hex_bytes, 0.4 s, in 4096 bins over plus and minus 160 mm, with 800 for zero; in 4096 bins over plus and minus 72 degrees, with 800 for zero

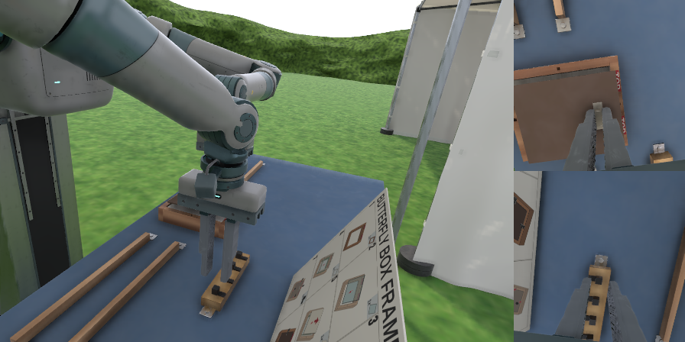R -32 363 440, 0 100 0, -95 0 32, 25. L -50 364 714, 2 100 -5, 95 -3 -32, 10. Base. Camera 434, 4 37 93, 99 -10 0

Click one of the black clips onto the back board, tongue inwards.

7F57F793B800800800CDF8317CA880800800800FFD800800800
